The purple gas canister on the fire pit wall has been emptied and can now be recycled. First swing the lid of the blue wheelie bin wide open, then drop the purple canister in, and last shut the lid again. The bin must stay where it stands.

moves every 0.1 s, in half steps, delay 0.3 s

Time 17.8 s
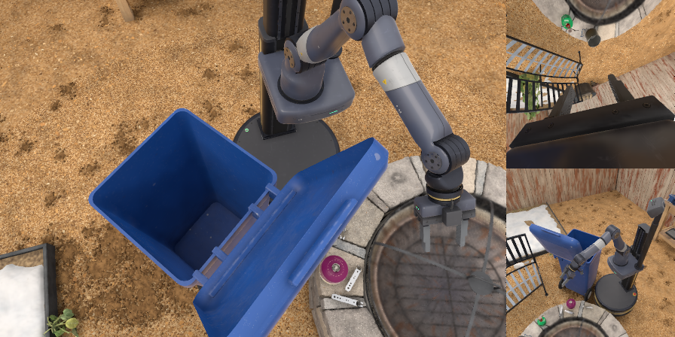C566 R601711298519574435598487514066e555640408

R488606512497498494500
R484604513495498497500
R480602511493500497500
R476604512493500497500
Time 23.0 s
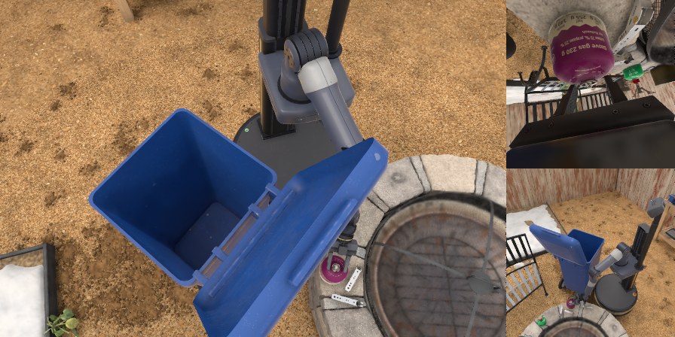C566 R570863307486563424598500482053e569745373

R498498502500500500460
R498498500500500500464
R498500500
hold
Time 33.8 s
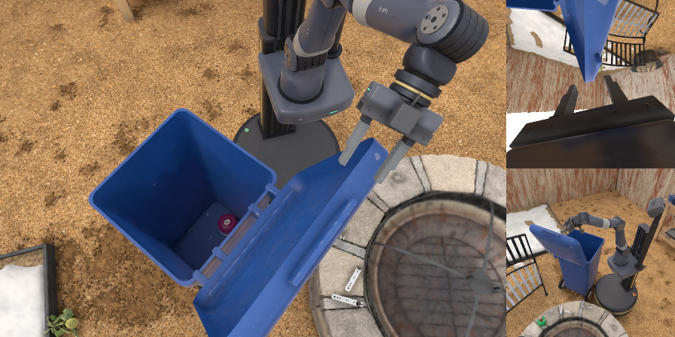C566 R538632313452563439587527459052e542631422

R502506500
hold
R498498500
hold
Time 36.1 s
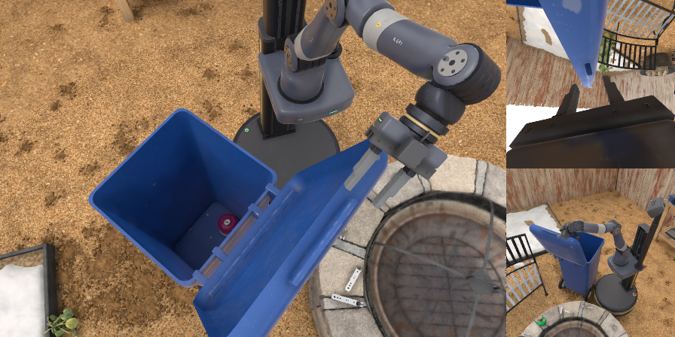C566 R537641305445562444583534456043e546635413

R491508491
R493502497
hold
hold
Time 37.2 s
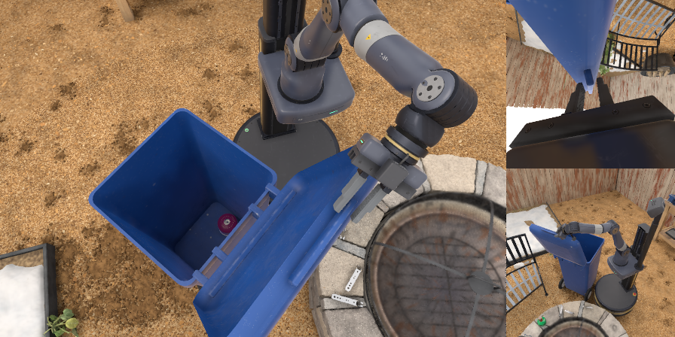C566 R532646300445562444583534456026e544636410

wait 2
R495496505
R487494510498500498500
R477490520495500495500
R466486528494502491500
R451480538494502489500
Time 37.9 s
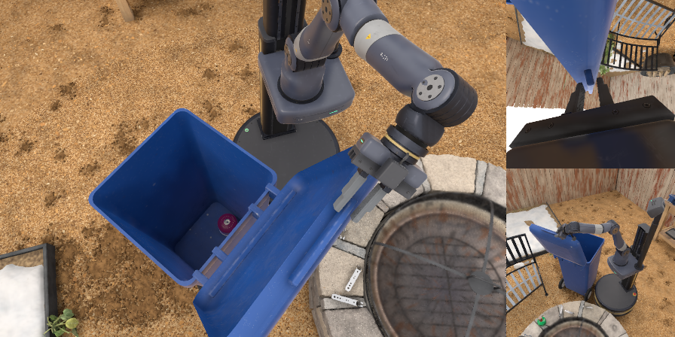C566 R532646301445562444583534456026e544636411

R440478546492502487500
R426476556489504483500
R419478564489506482500
R415482566487506482500
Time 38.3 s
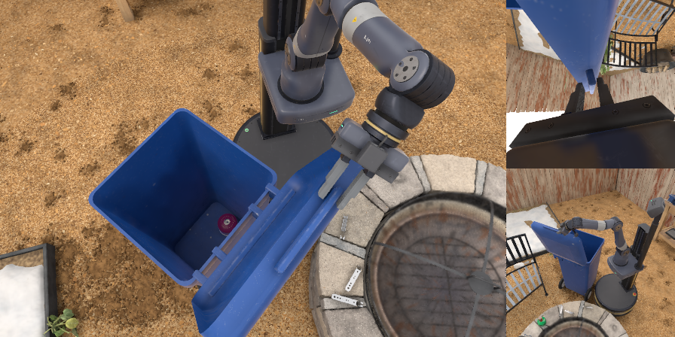C566 R524643307449563442585526454026e540632418

R413486566487504482497
R413490566487506482500
R413494566487506482500
R415500566487506482500
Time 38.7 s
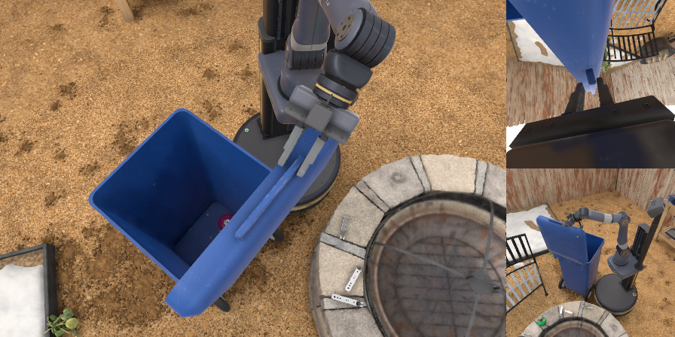C566 R507639320455563437585510449026e533627435

R415504566487508484500
R415510564487508484500
R417514564487508482497
R421518561489508482500
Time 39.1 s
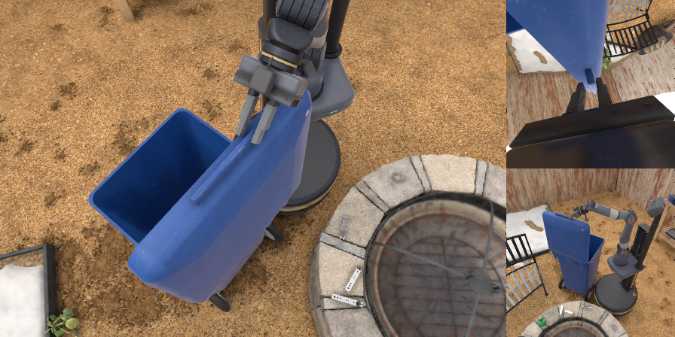C566 R489639335461562432583493445023e532626451

R424520559489506483500
R426524554490506485500
R428528554489508483500
R428534556489508483500
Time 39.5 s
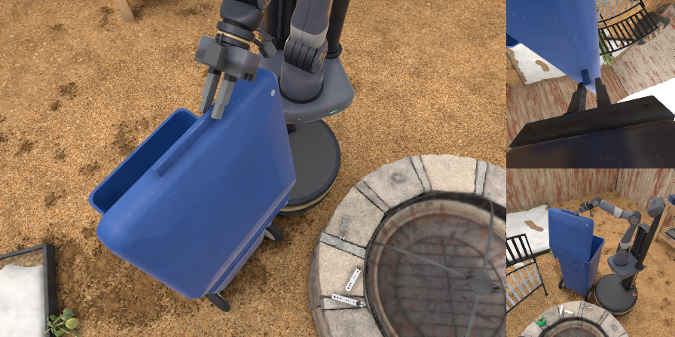C566 R472642349466561428578477442020e537626459

R428538556489506483500
R426542556489506482500
R424546557489506482500
R426552556487506482500
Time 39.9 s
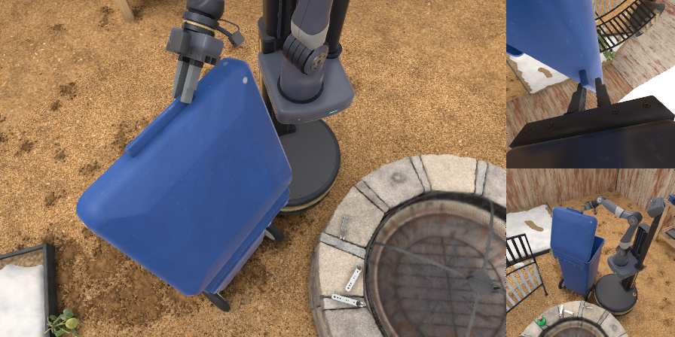C566 R456649362469558425572462442020e539626458

R428556556487506482500
R432560553489506482500
R433564551489506480500
R437568547487504482500
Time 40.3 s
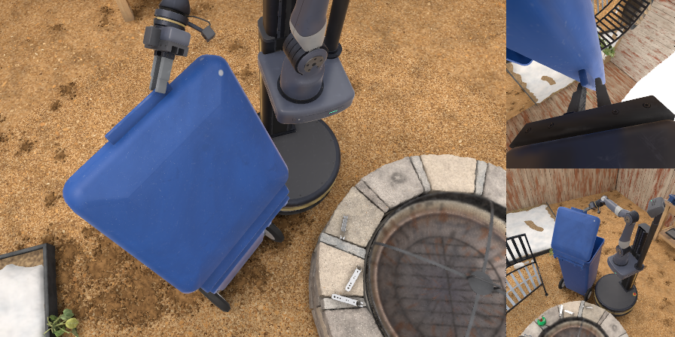C566 R440659375474554420563447444020e534626453

R440572546487502482500
R444574543489502482500
R444578543487502482500
R449580538487502482500
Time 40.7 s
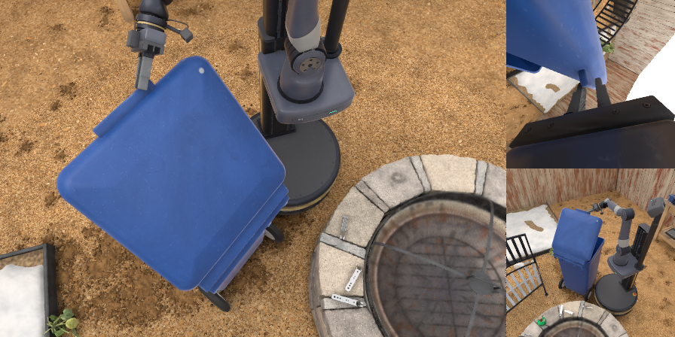C566 R425673386479549416553433448020e521626450

R451584538487502482500
R455584534487502484500
R458588531487500482500
R462590528487500482500
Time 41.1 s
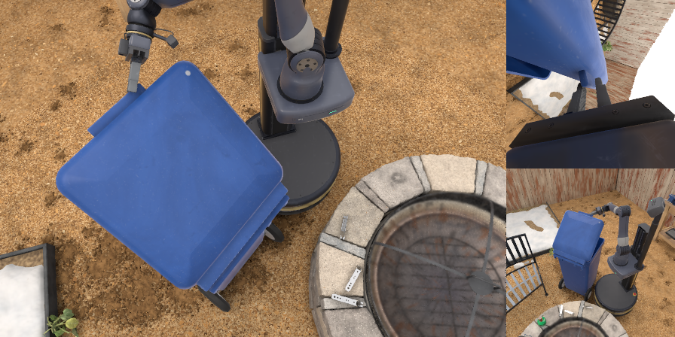C566 R413691396484543411542422454020e502631451

R466592526485500484500
R467596523485500484500
R471598521485498482500
R475598518485498482500
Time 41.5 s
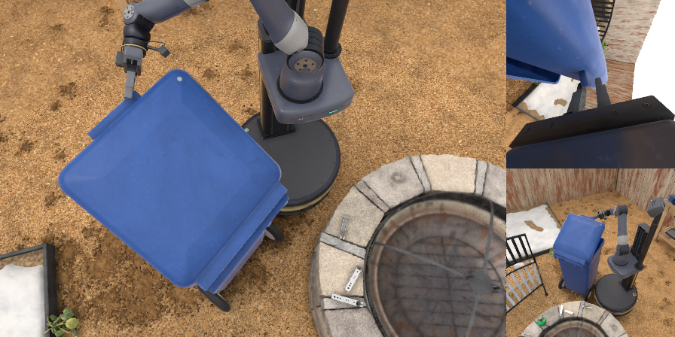C566 R403710404488535407532413463020e482641454

R480598515485500484500
R484598513485500484500
R487600510483498484500
R489604508483498484500
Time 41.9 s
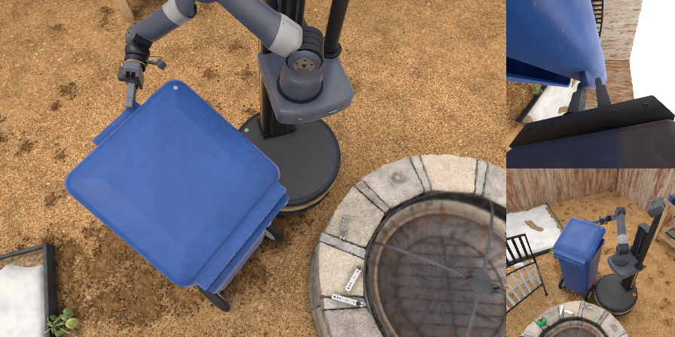C566 R396731410492524403520405475020e464657459

R493598505484498486500
R496592501486498486500
R500578498488498488500
R501564496488500490500
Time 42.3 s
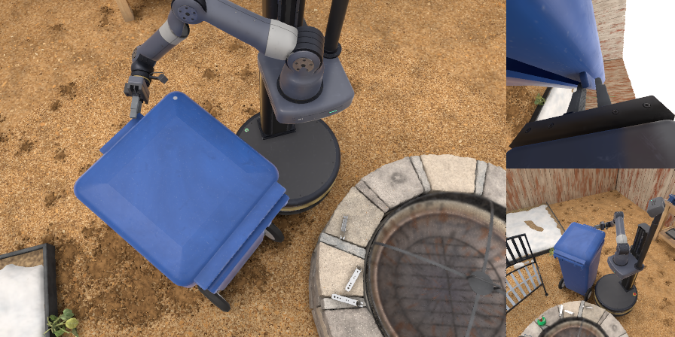C566 R392754414494512401510401487020e450678463

R503552495491500493500
R505532493495498495500
R505518493497498496500
R505506493
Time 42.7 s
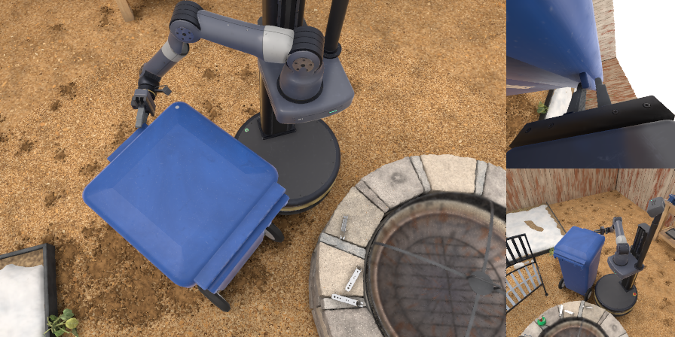C566 R391770415494502400502400497020e444699465

hold
hold
R502500498
R502500500500500500535
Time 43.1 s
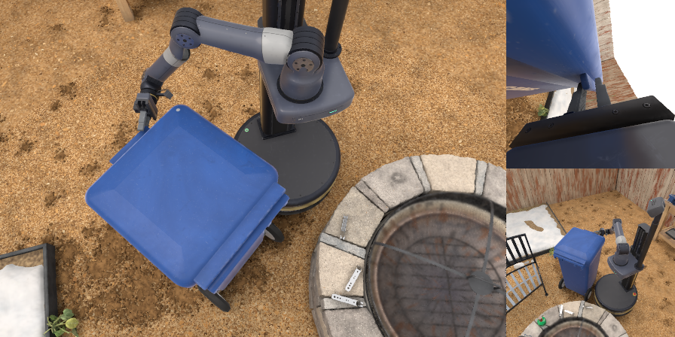C566 R391774414495500400500400500020e443705465

R503498508
R503498518
R502498538
R503498558500500500534
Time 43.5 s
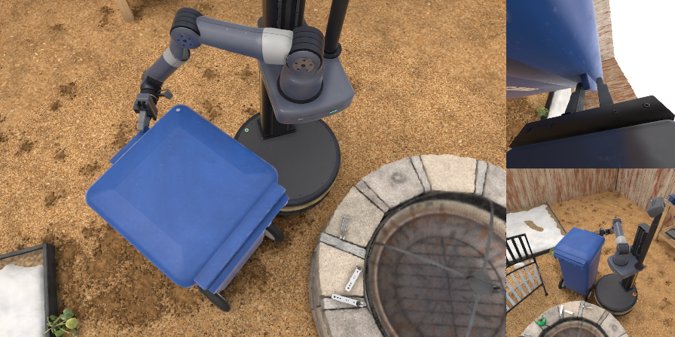C566 R391774414495500400500400500029e443705465

R503492570502500498500
R505484572505500495540
R504466562513500492533
R502448548520498485531
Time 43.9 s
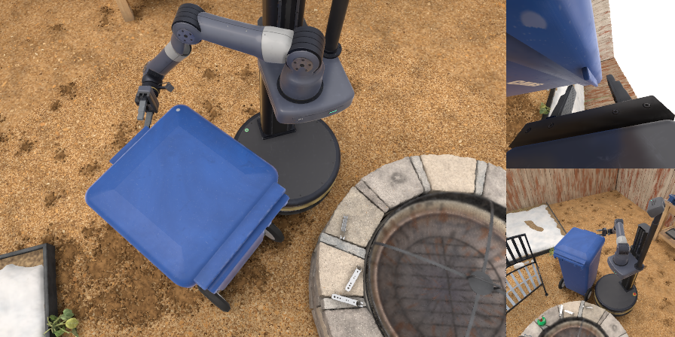C566 R392774424495500400500400500065e444706470

R499430535525498480500
R500422522529500479500
R497420509531500479500
R496422501529500477500
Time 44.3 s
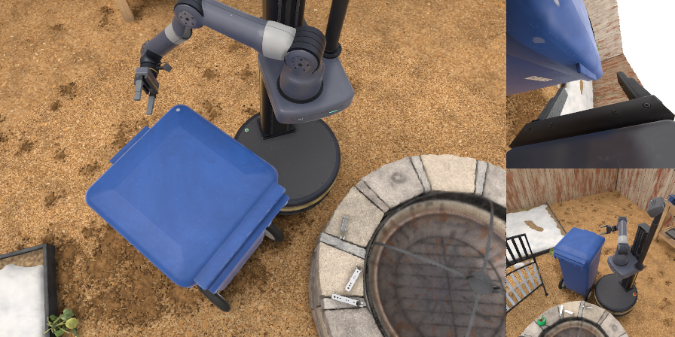C566 R392765437496512401490401488101e447697478

R497434494525500480500
R497444492520500485500
R497462492513498490500
R499476494509498494500
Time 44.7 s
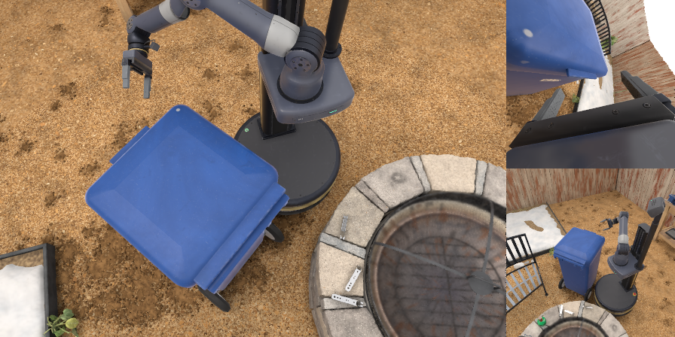C566 R391748439500534406474409467110e454677476

R500488498
hold
hold
hold
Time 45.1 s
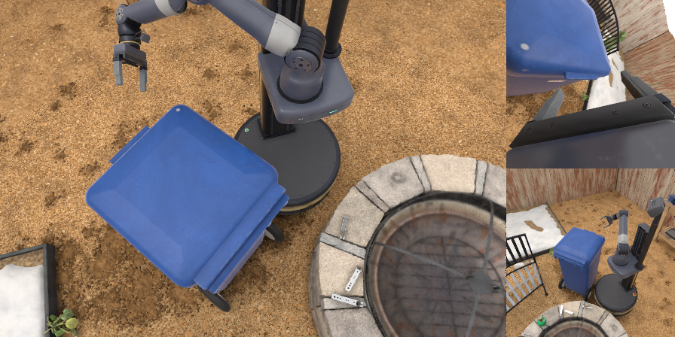C566 R390741438503543410468415458110e457670473

hold
R504500497
R505500495
R505498495
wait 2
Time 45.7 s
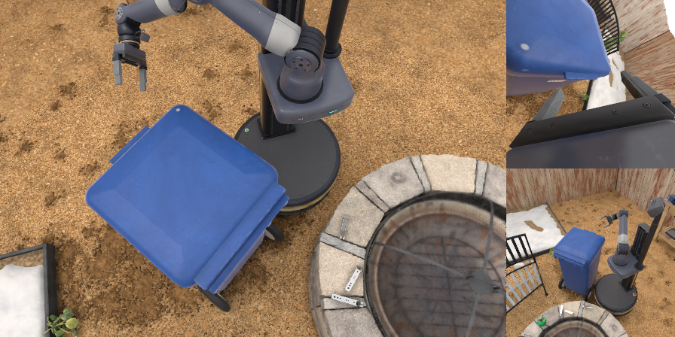C566 R390741438503543410468415459110e457670473

hold
hold
hold
hold
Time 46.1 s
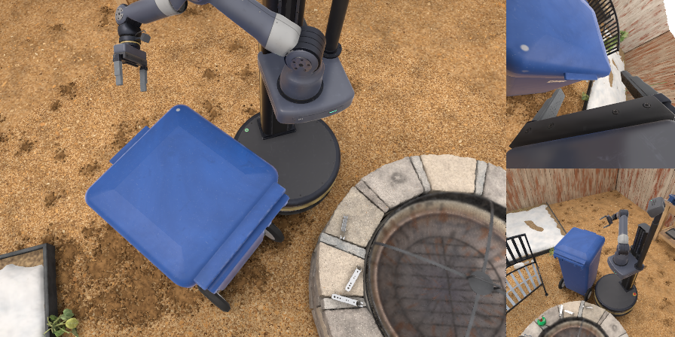C566 R391741438503543410468415459110e457670472

hold
hold
hold
hold
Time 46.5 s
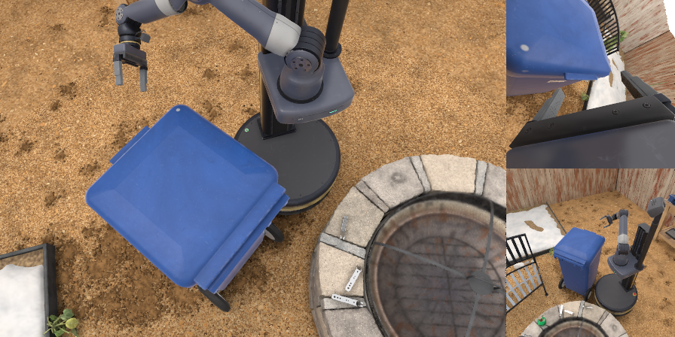C566 R391741438503543410468415459110e457670472

hold
hold
hold
hold
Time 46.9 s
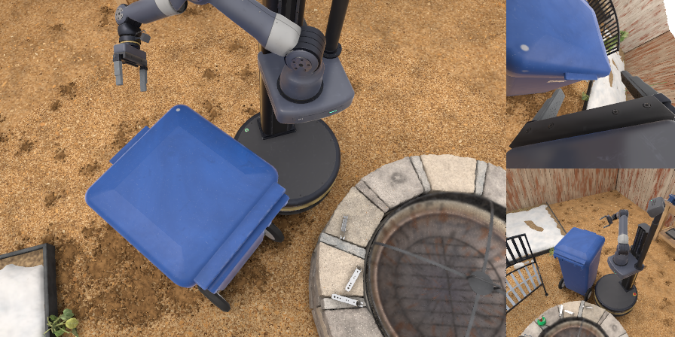C566 R391741438503543410468415459110e457670472

done
